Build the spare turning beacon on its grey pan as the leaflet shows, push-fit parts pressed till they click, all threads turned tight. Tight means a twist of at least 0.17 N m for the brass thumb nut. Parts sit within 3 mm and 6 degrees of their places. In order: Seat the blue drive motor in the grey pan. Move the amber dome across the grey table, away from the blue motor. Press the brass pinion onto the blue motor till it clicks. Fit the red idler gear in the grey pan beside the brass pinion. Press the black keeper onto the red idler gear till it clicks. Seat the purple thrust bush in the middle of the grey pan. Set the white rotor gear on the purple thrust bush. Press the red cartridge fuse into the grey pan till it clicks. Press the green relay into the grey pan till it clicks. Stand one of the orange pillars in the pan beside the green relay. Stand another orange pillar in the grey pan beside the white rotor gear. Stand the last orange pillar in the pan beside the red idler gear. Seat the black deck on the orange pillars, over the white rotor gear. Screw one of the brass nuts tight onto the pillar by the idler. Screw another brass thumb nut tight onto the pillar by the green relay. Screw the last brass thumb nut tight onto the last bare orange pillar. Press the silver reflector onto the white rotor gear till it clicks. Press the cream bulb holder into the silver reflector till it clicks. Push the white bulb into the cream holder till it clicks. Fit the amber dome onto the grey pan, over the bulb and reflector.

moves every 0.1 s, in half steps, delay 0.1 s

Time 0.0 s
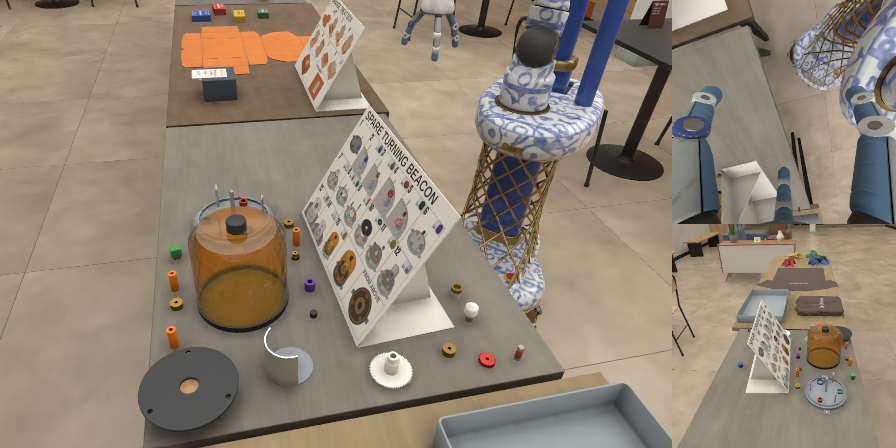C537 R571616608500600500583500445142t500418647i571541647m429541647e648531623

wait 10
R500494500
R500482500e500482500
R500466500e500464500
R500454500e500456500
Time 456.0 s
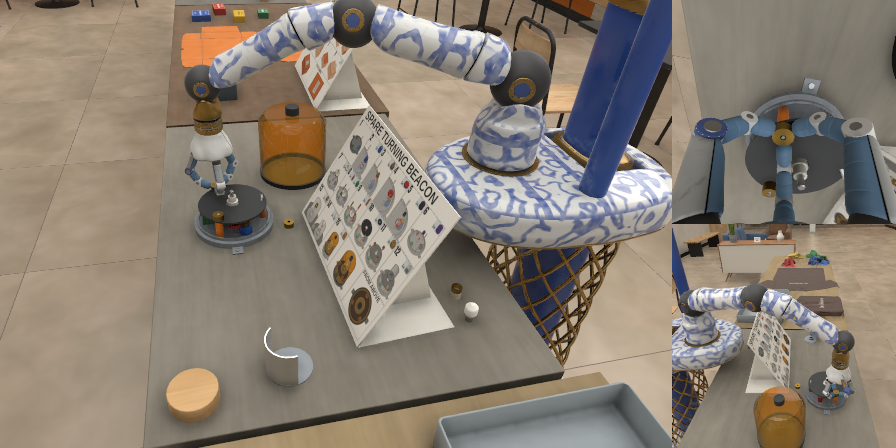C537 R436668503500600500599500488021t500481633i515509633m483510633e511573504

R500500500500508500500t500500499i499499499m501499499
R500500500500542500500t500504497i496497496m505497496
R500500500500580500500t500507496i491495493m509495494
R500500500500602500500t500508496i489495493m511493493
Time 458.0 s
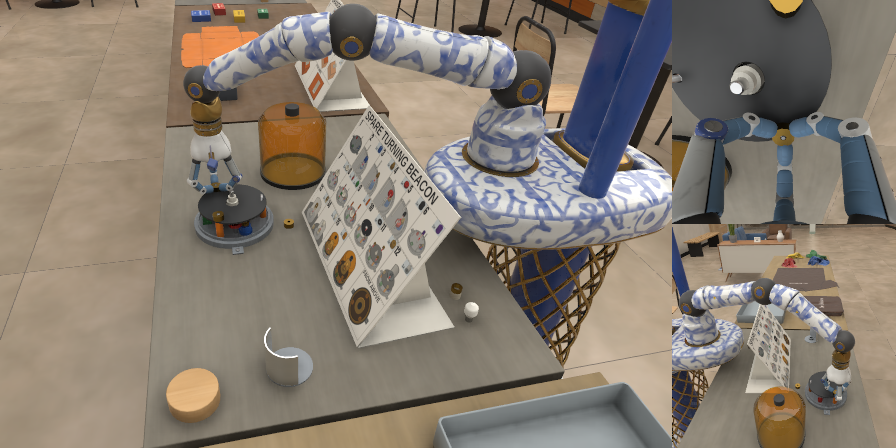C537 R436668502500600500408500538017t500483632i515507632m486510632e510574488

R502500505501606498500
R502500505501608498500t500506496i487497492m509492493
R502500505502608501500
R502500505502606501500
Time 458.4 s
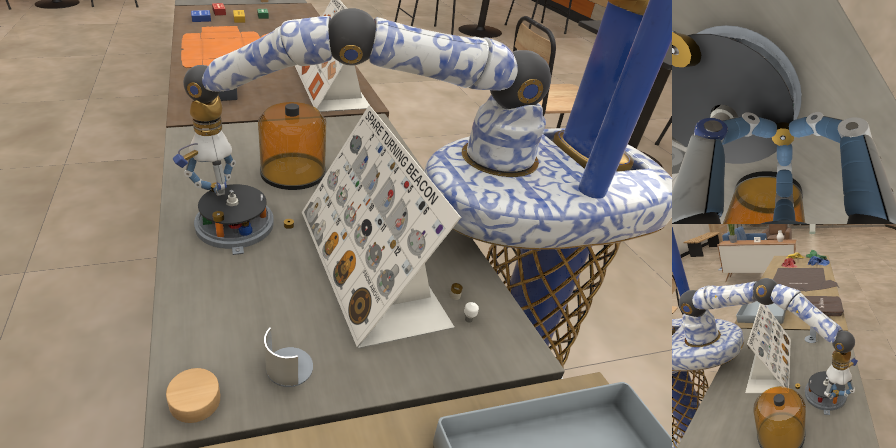C537 R436668502500600500463500593017t500482632i514507632m485509632e510575485

R503500503501608498500
R503500503501608498500e497512484
R503500503501606498500i488498493m509494493
R503500503500606500500
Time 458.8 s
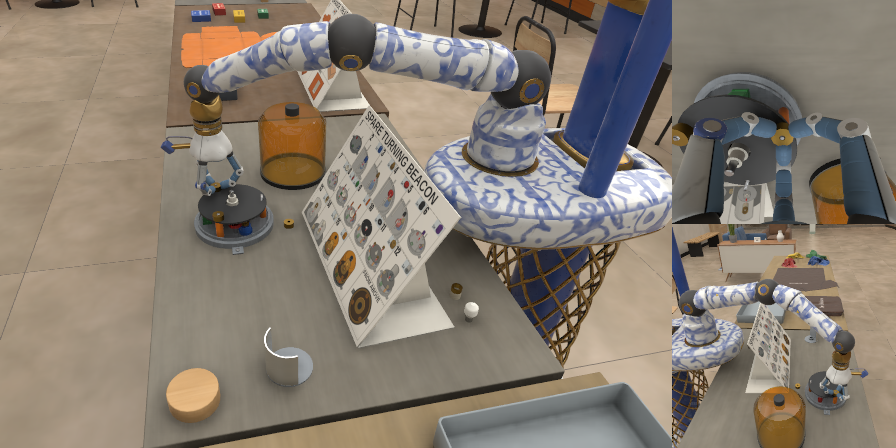C537 R436668503500600500541500591017t500482632i514507632m485508632e509577482

R503500503500608500500
R502500501501606498500
R502500501501608498500
R502500501501608498500
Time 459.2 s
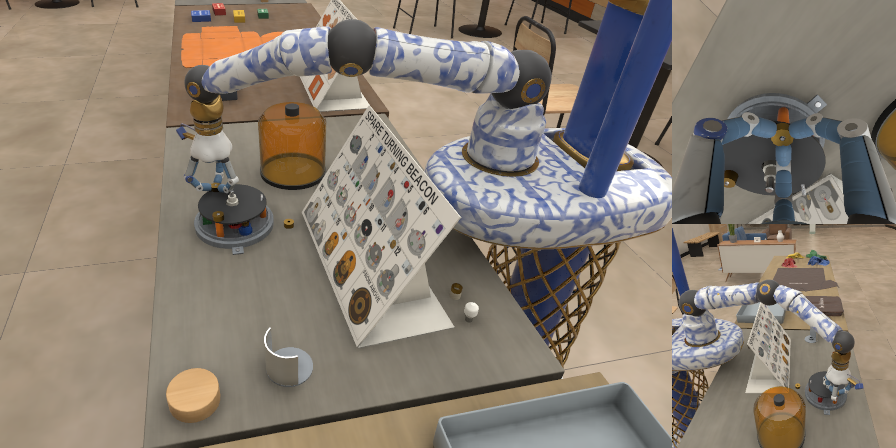C537 R436668503500600500594500535018t500482632i513508632m484509632e509578480

R502498501501600498500e499516485
R499498502500562500500
R499498502502522501500
hold
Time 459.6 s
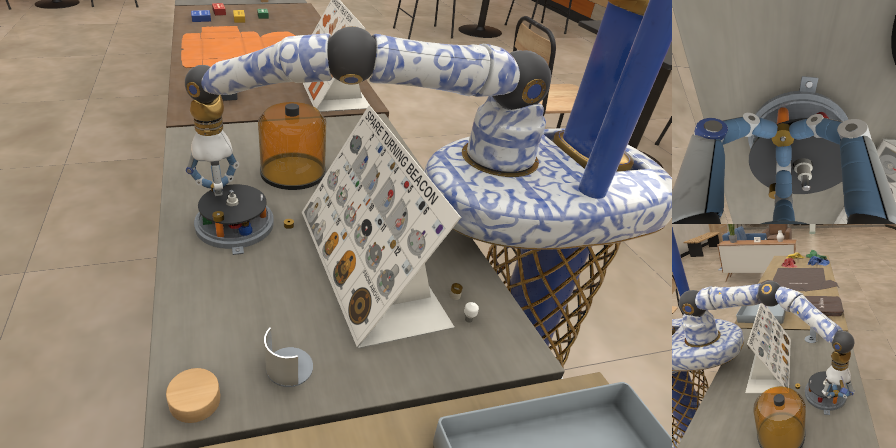C537 R436668503500600500597500477018t500483632i513508632m484509632e509580477

R500498500500500500500
hold
Rt500504497i492497495m509495495
R500498500500498500500t500501499i497499498m503498498
Rt500499500i501500500m499500500
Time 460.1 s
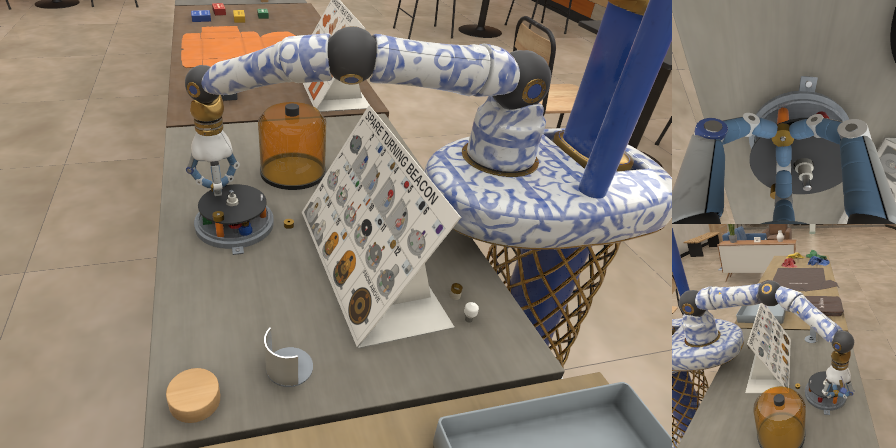C537 R436668503500600500597500477018t500483632i513508632m484509632e509580476

R499500502500498500500i501501500m499501500
Rt500498500i502501500m499501500
R500500500t500497500i502501500m498501500
R500500500500492500500t500494500i506503500m496502500
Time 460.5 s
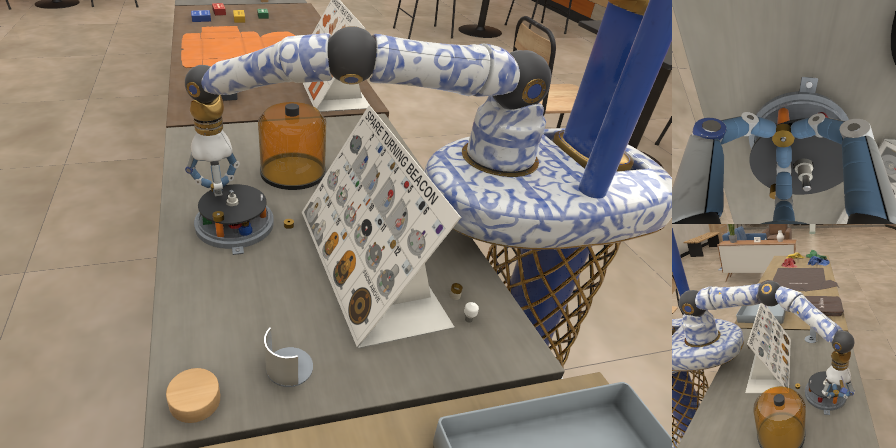C537 R436668503500600500598500478022t500481632i514509632m482511633e509580477

R500500500500456500500i507503500m495503500
R500500500500418500500t500496501m497502500
R500498500500400500500m499501500
R500498500500394500500
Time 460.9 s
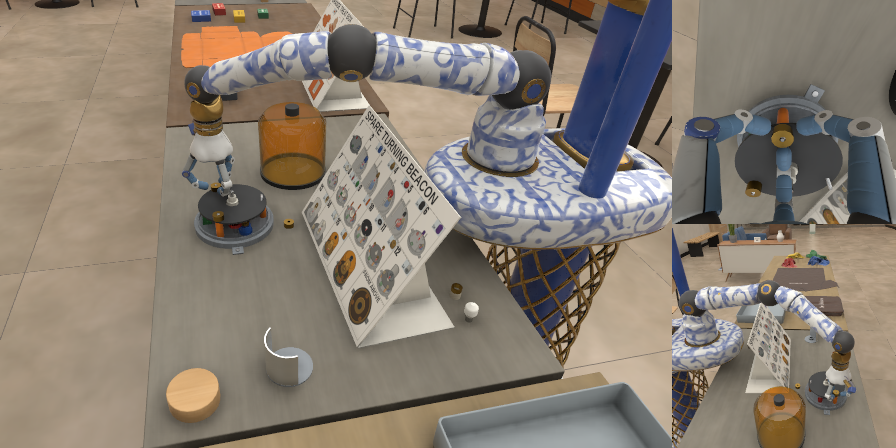C537 R436668503500600500598500519034t500475632i521512633m477513633e509580478

R501498498500394500500
R500500500499394502500
R500500500497394501500
R502498501498392499500
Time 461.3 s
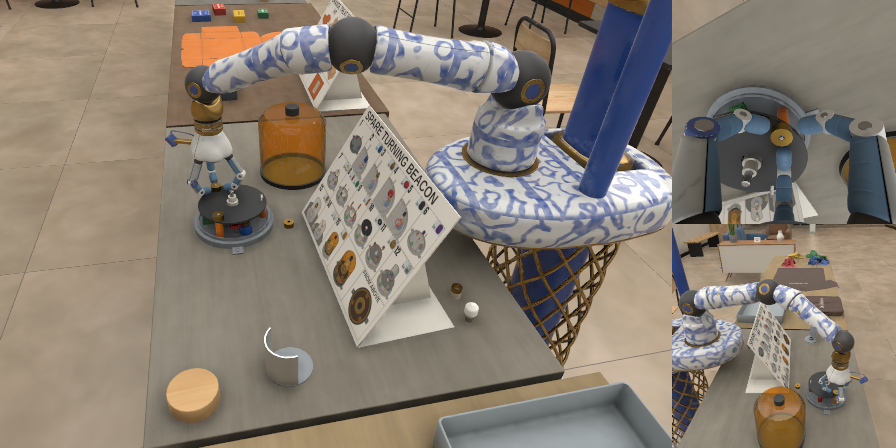C537 R436668503500600500555500583035t500474633i522513633m477513633e509577480

R502498501500394500500
R500500500500394500500
R500500500500394500500
R500498500499394502500
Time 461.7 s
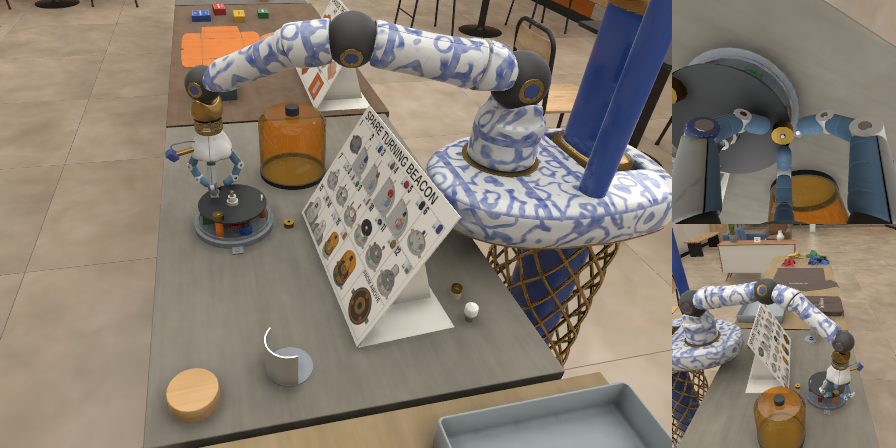C537 R436668503500600500479500598035t500474633i522513633m477513633e510576484

R501498498499394502500
R500500500500394500500e500498511
R500500500500392500500
R500500500498392499500
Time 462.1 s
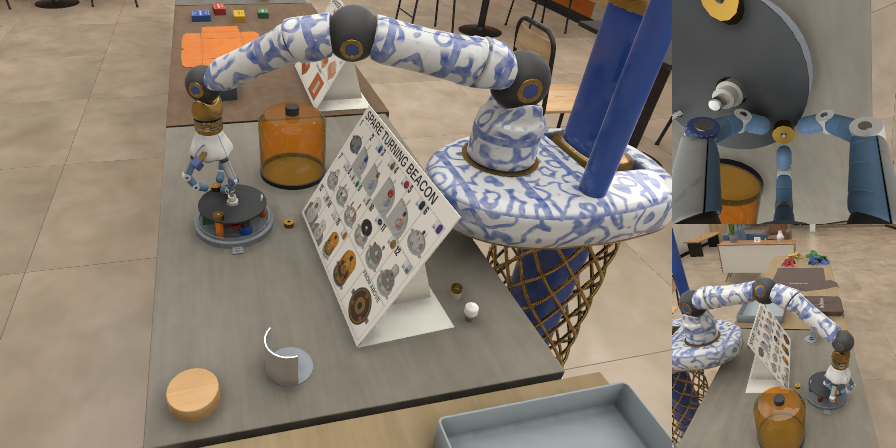C537 R436668503500600500416500554035t500475633i522513633m477513633e510574487

R502498501500394500500
R500500500500394500500
R500498500500394500500
R500500500498394499500
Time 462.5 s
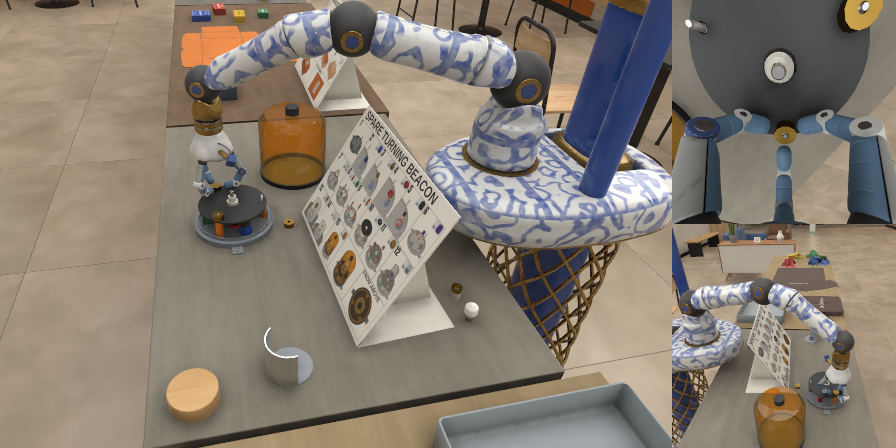C537 R436668503500600500403500476035t500475633i522513633m477513633e510573490

R500500500497394501500
R500500500499394502500
R500498500499394502500
R501498498500394500500
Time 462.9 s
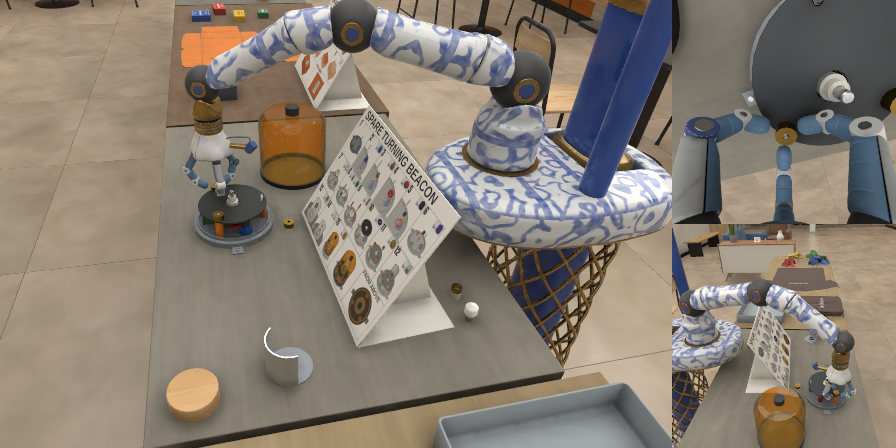C537 R436668503500600500448500414035t500475633i522513633m477513633e510572494

R502500501500394500500
R500500500500394500500
R500500500499394502500
R500500500499394502500
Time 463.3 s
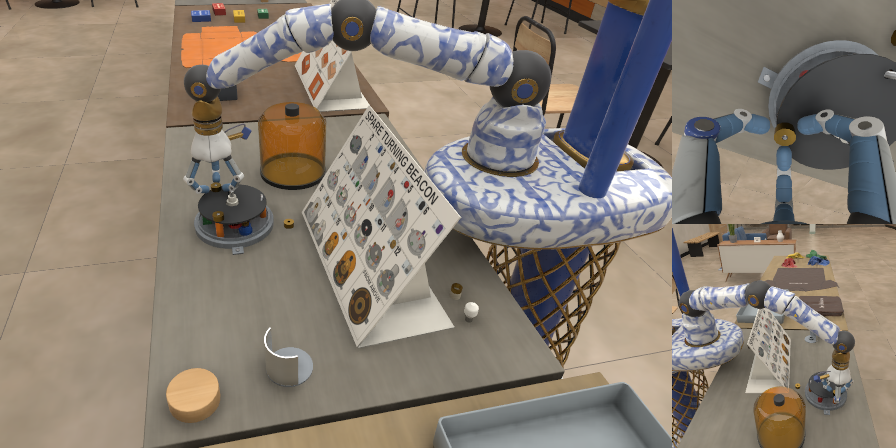C537 R436668503500600500525500403035t500475633i522513633m477513633e510573498

R501498498499394502500e501498509
R500500500500394500500
R500500500500394500500
R500500500499400502500
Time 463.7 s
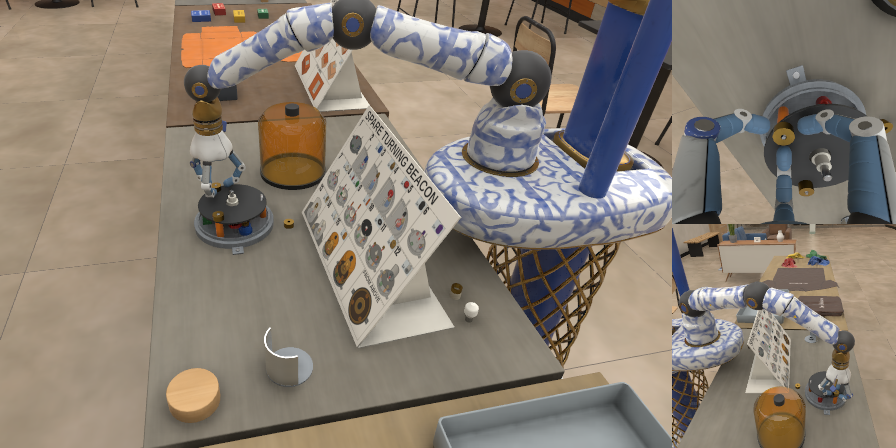C537 R436668503500600500587500450035t500475633i522513633m477513633e511573501

R502498501499436502500
hold
R500500500
hold
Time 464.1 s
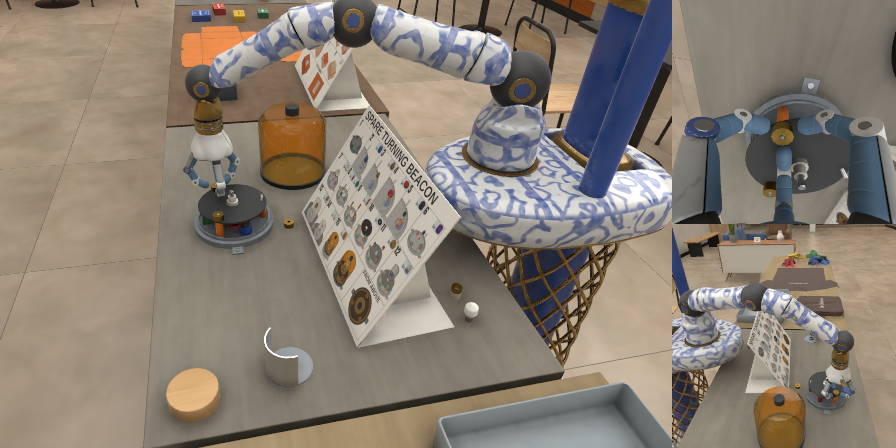C537 R436668503500600500599500486035t500475633i522513633m477513633e511573504

Rt500504500i498499500m503498500
Rt500506500i496498500m505497500
Ri496498500
Rt500504500i496497500m505497500
R500498500500502500500t500503500i496497500m505497500
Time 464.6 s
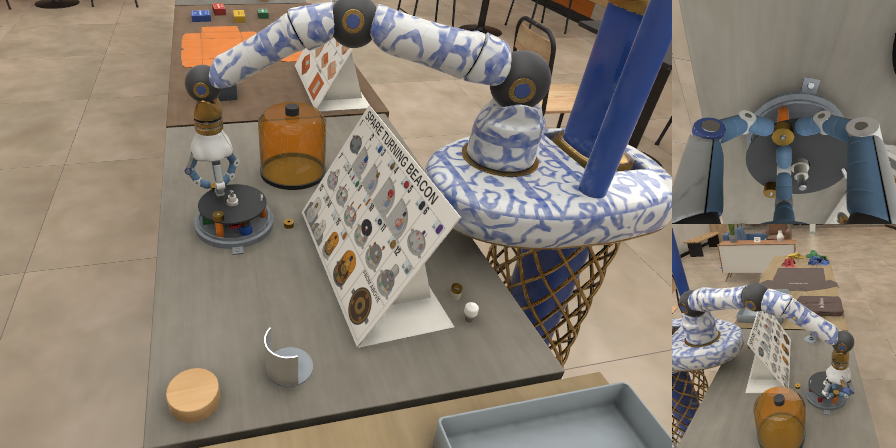C537 R436668503500600500599500486026t500480633i519511633m481511633e511573503

Rt500498500i496497500m505497500
Ri495498500m500500499
R500500500500502500500i498499500
R500500500500508500500t500504498i496498497m506497496
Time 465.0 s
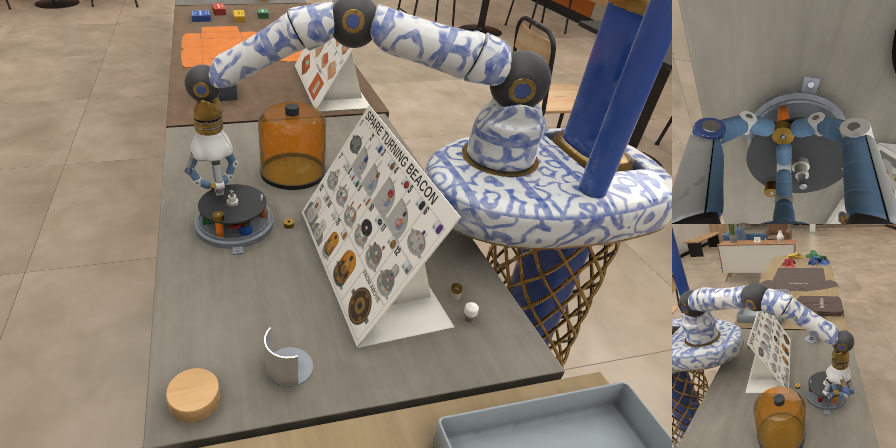C537 R436668503500600500599500485021t500479633i515508633m484509634e511573503

R500500500500542500500t500508496i493496494m510494494
R500500500501580498500t500510495i490494492m513492492
R500500500501602498500t500506497i491496494m511493493
R500500500500606500500t500506497i489496493m511492493
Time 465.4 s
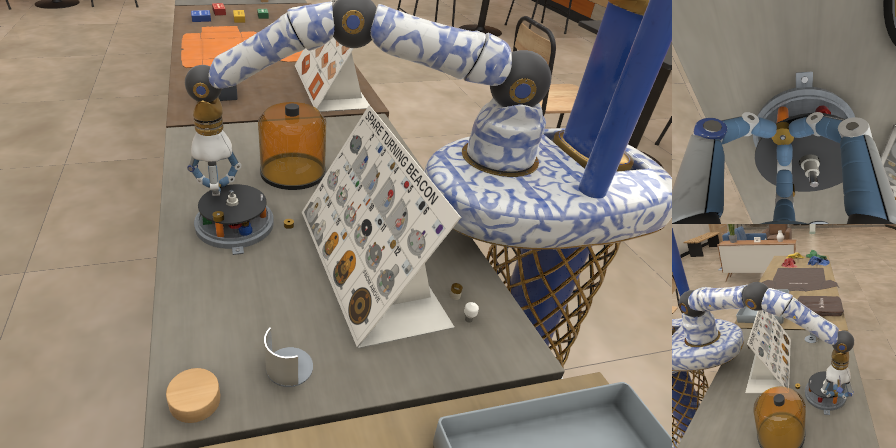C537 R436668503500600500589500455018t500482632i514507632m485509632e511573502

R499500502500606500500
R499500502501606498500
R499500502501608498500
R499500502500608500500
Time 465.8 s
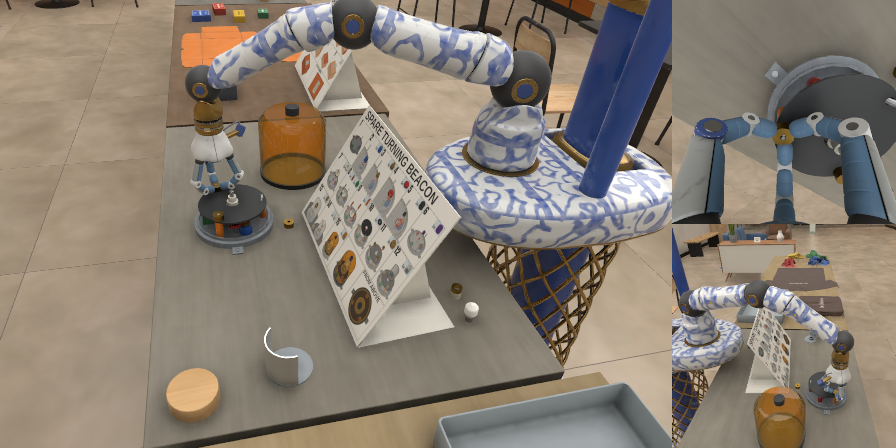C537 R437668503500600500531500405017t500483632i514507632m485509632e511572498

R499500502500606500500
R499500504501606498500
R499500504501606498500
R500500504501608498500
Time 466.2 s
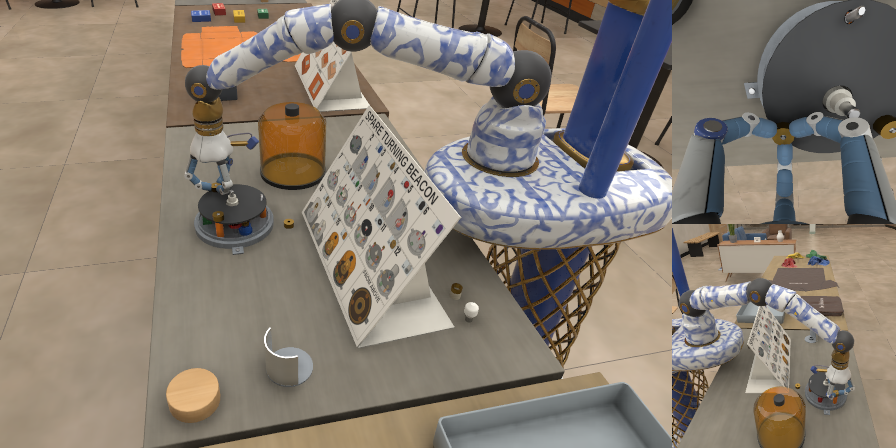C537 R436668502500600500454500411017t500483632i515507632m486509632e510572495

R500500504500608500500
R500500504500606500500
R500500504501606498500i488497492
R500500504501606498500
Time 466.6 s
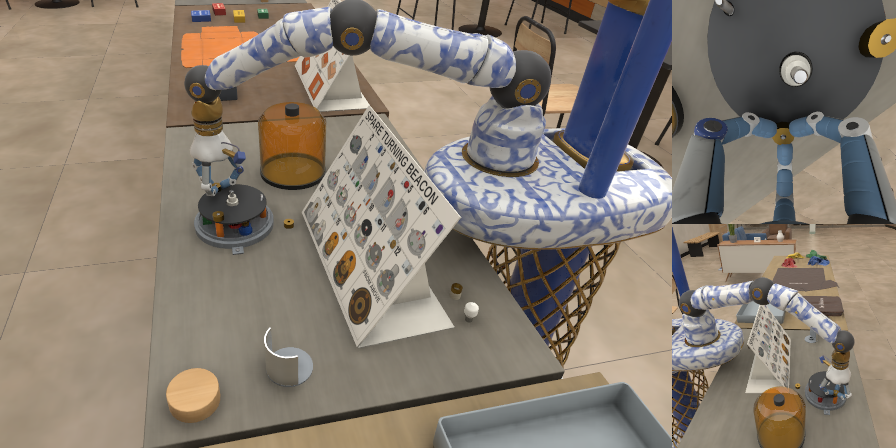C537 R436668502500600500404500472017t500483632i515507632m486509632e510573491

R502500505500606500500
R502500505500608500500
R502500505501608498500
R502500505501606498500
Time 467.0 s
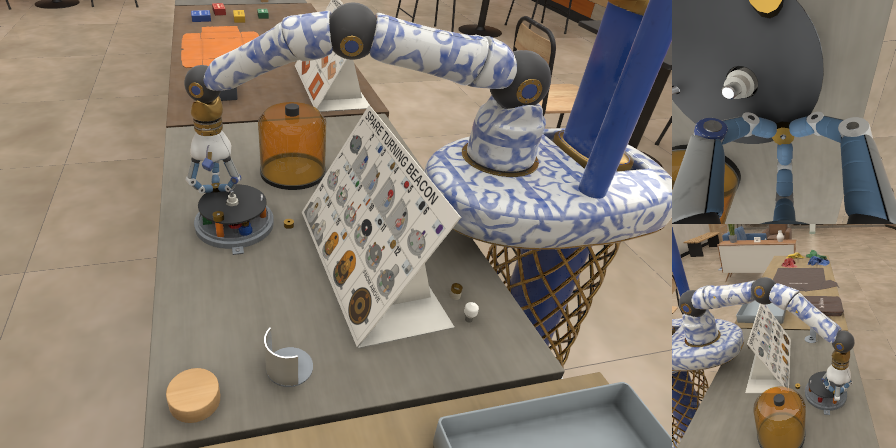C537 R436668502500600500418500557017t500482632i515507632m486509632e510574487

R502500505501608498500e501508479
R502500505500608500500i487498493m510492492
R503500503500606500500
R503500503501606498500
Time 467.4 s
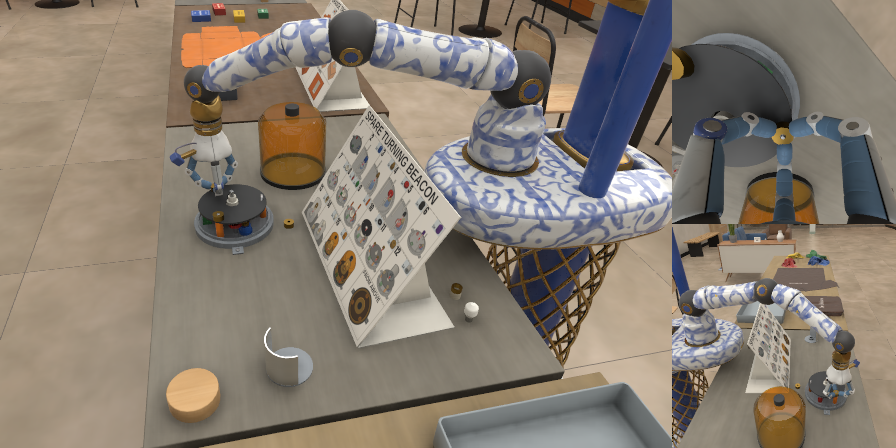C537 R436668503500600500474500597017t500482632i515506632m486509632e510575484

R503500503501606498500
R501500503501608498500
R501500503501608498500
R501500503503608499500
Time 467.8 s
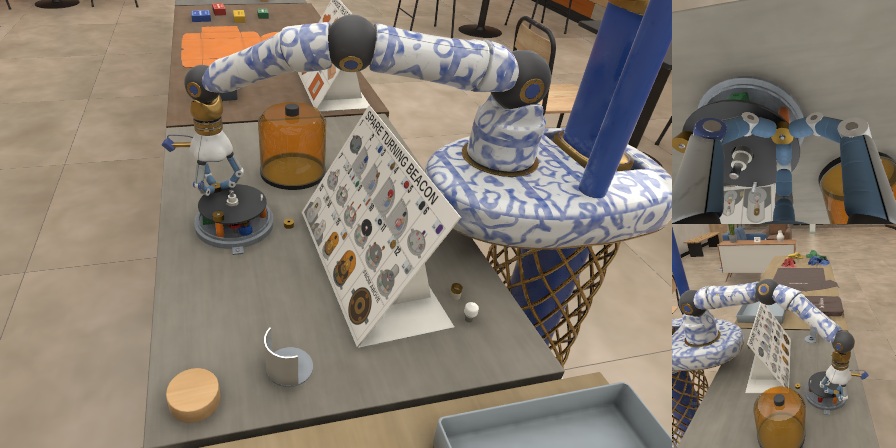C537 R436668503500600500551500586017t500482632i514507632m485508632e509577481

R501500503502606501500
R501500503500606500500
R499500502500606500500
R499500502501600498500
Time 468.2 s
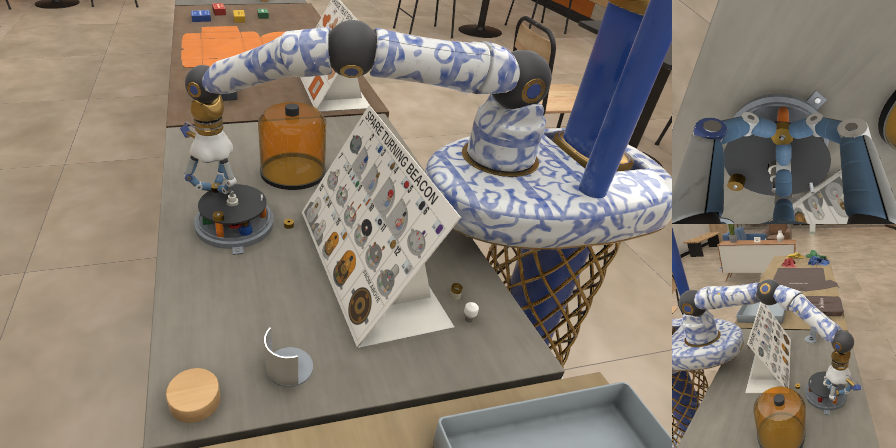C537 R436668503500600500597500523017t500482632i513507632m484508633e509579479

R499498502501564498500
Ri490498493m513493491
hold
hold
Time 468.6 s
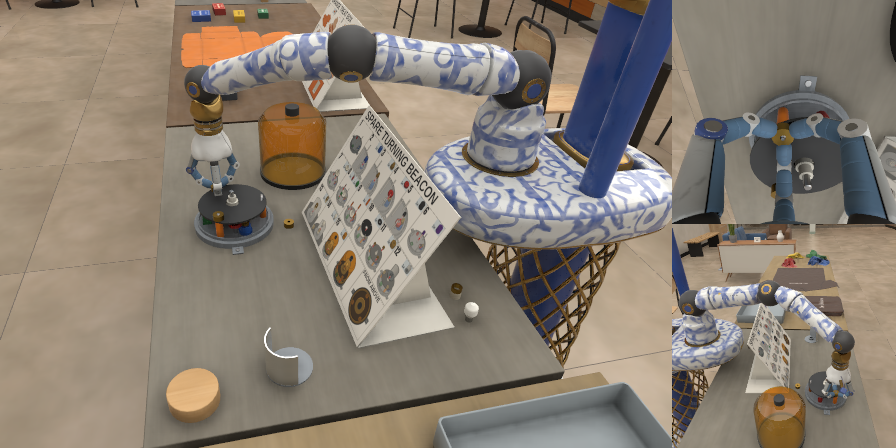C537 R436668503500600500597500476017t500483632i513508632m484509633e509580478

Rt500503498i494499497m507496496
Rt500499500i500499500m500499500
Ri501500500m499500500
R499500502500498500500t500498500i501501500m499500500
R500500500t500497500i502501500m499500500
R500500500500490500500t500497500i502502500m498501499e501502496
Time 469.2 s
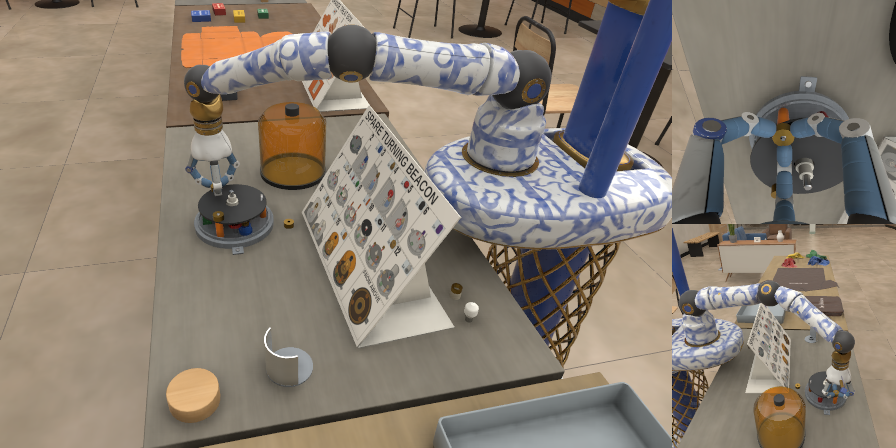C537 R436668503500600500597500476021t500481632i514509633m482511634e509580478

R500500500500458500500t500494500i507504500m495503499e503500497
R500500500500426500500m495503499
R500500500499408502500m497501500
R500498500499402502500
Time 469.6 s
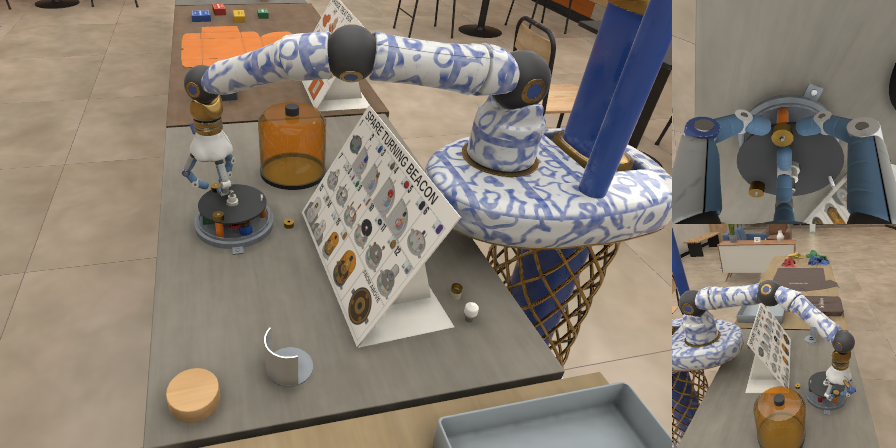C537 R436668503500600500597500523034t500475632i521512633m477513633e509579478

R503498499500402500500t500500501
R502500501500402500500m501500500
R500500500500404500500
R500498500500404500500
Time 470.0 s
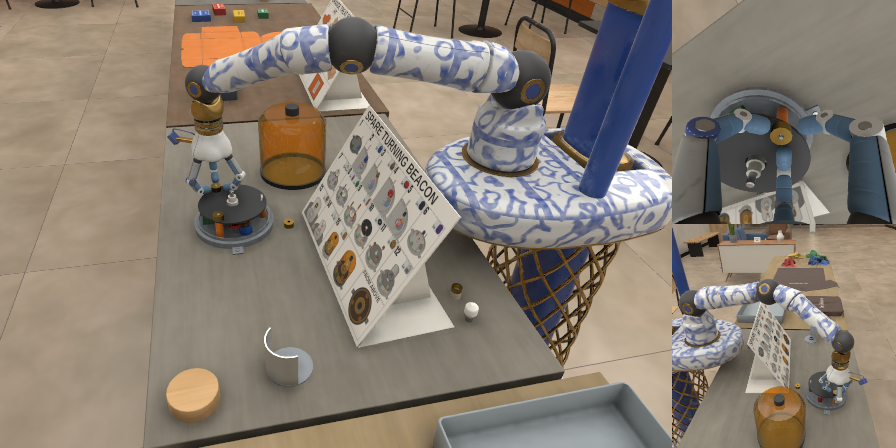C537 R436668503500600500564500577034t500475633i522513633m478513633e510577480

R500500500500402500500
R500500500498402499500
R501498498498402499500e501496509
R500498500499402502500
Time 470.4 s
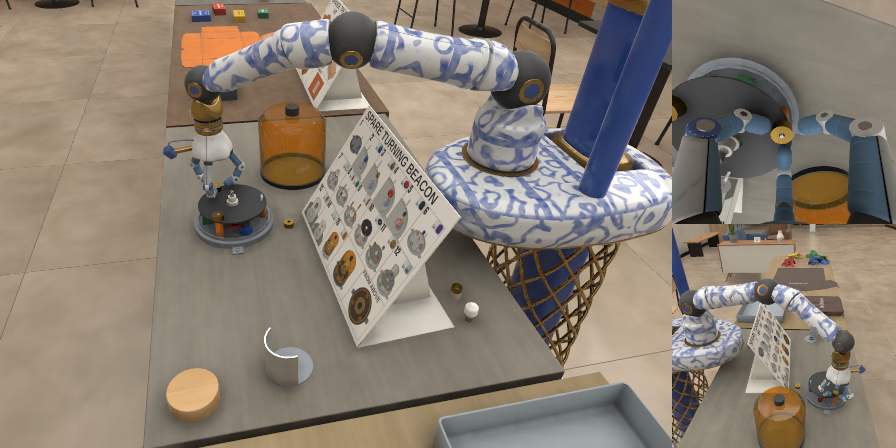C537 R436668503500600500496500600034t500475633i522513633m478513633e510576483

R500498500499402502500
R500500500500408500500
R500500500500444500500
R500500500500480500500
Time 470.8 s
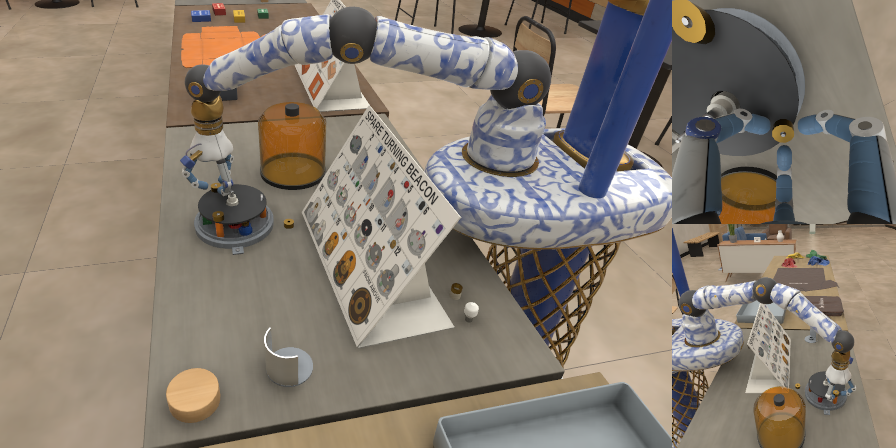C537 R436668503500600500434500575034t500475633i522513633m478513633e510574485

hold
hold
Rt500503500i498498500m502498500
Rt500505500i496497500m504497500
R501500498500502500500m504497500
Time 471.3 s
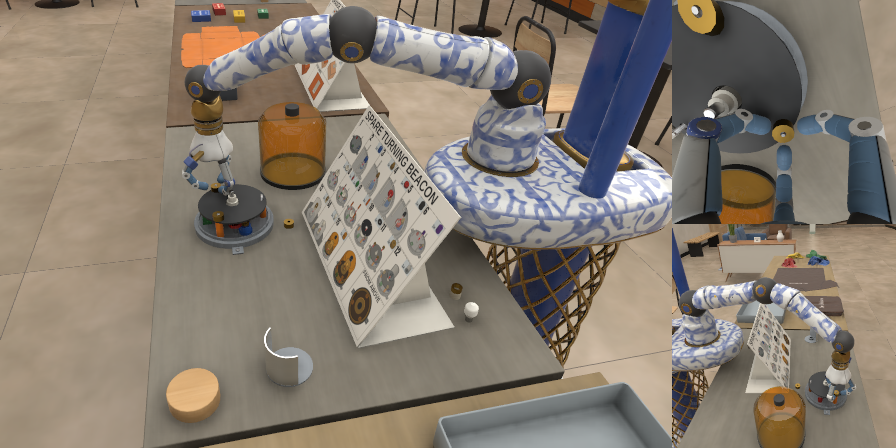C537 R436668503500600500432500573030t500478633i520511633m480512633e510574486

Rt500504500i496498500m504497500
R500498500500502500500t500503500i495498500m504498500
Rt500504500i496498500m505498500
R499500502500502500500t500498499i498499500m505498500
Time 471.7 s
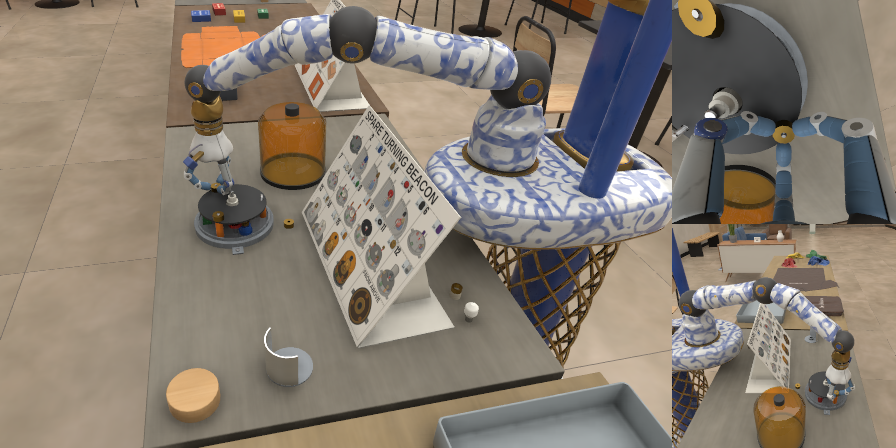C537 R436668503500600500433500574021t500481633i516509633m484509633e510574485

R499500502500504500500t500498499i500500499m502499500
R500500500500512500500t500505497i493496496m505497496
R500500500500522500500t500511494i487493491m511494491
R500500500500530500500i487493491m511494491
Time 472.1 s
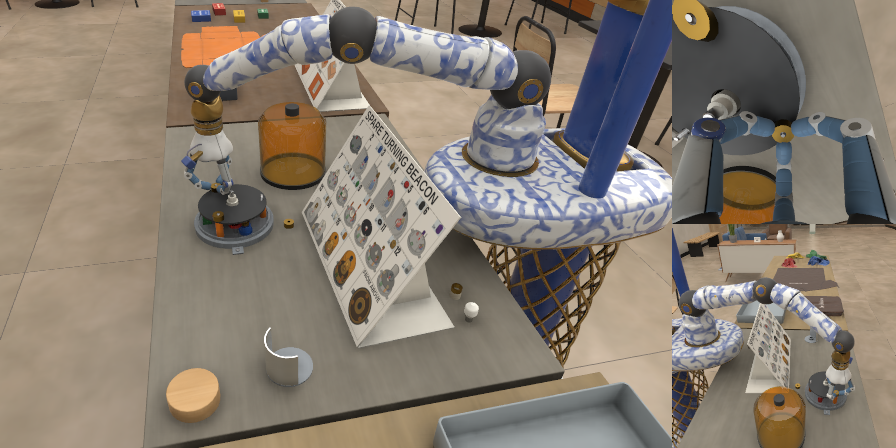C537 R436668503500600500438500578018t500481632i515508633m486508632e510574485

R500498500500534500500
R500498500500536500500t500510495i487493491m511493492
R500498500500536500500t500511494i486492490m512493491
R499498502500534500500t500512493i484492489m514492490
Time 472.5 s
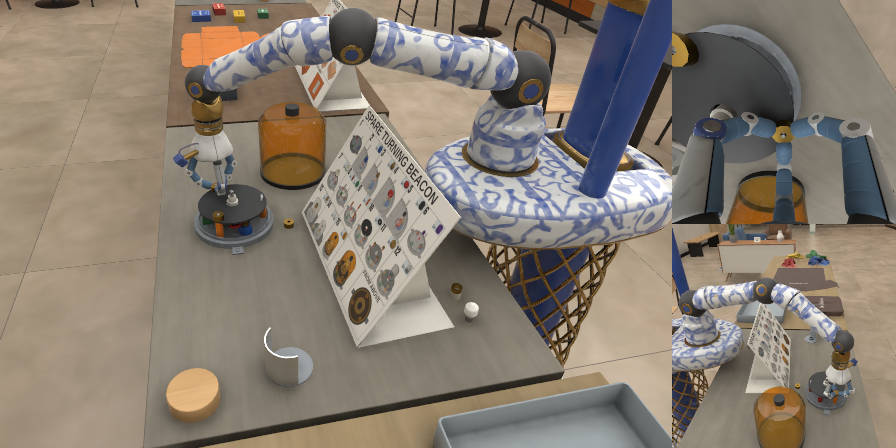C537 R436668503500600500459500591018t500482632i515508632m487508632e510575484

R499498502500534500500t500513492i483491487m515491488
R499498502500536500500
R499498502500536500500
R499498502500536500500
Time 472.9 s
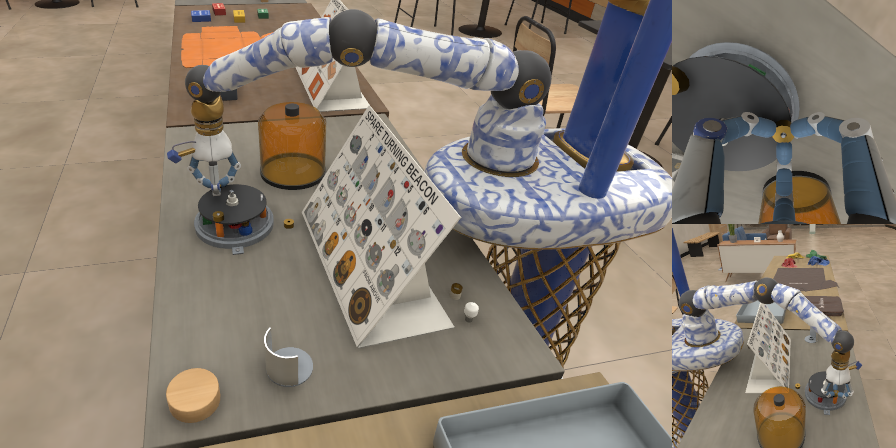C537 R437668503500600500484500599017t500482632i515508632m487508632e510575484

R499498502500536500500
R497498501500536500500
R497498501501534498500
R499498502501526498500
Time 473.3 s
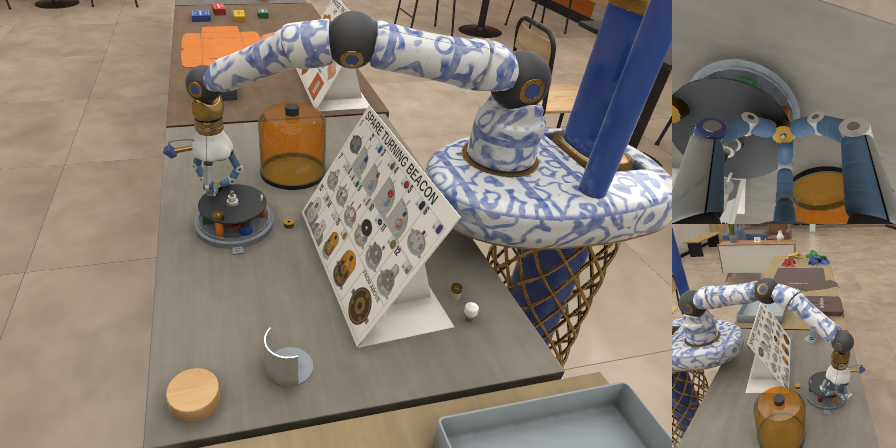C537 R436668503500600500511500599017t500482632i516507632m488509632e510575483

R499498502500518500500i481493487m513489489
R499498502500514500500
R499498502500512500500
R499498502500512500500i481495487
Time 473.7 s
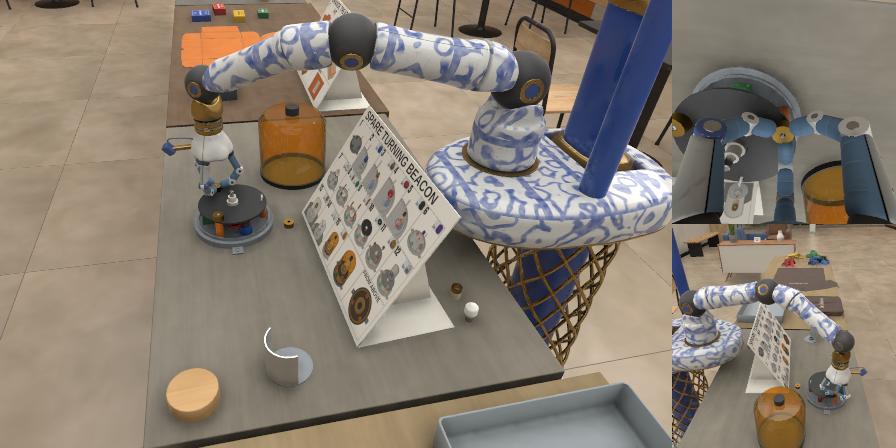C537 R436668503500600500525500597017t500482633i516506632m488510632e509576482

R499498502500512500500
R499498502500512500500
R499498502500512500500i480496487m513488489
R499498502500512500500
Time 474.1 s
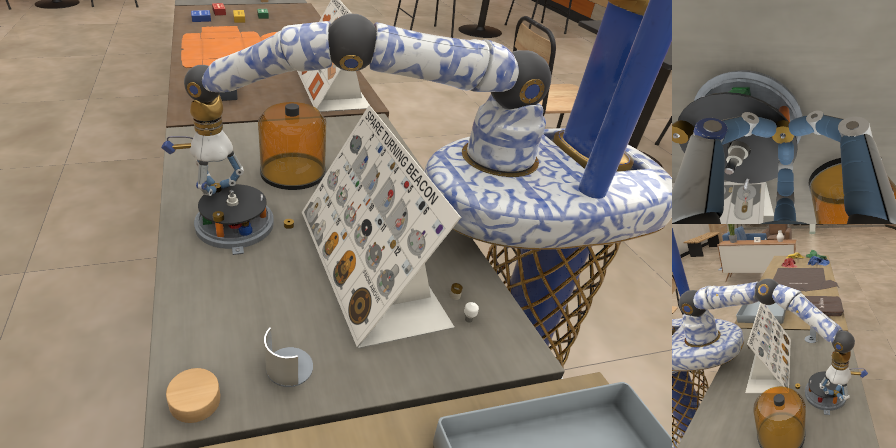C537 R436668503500600500532500595017t500482633i516506632m488510632e509577482

R499498502502512501500
R499500502502512501500t500513491i480497487m512487488
R499500502499512502500
R499500502499512502500
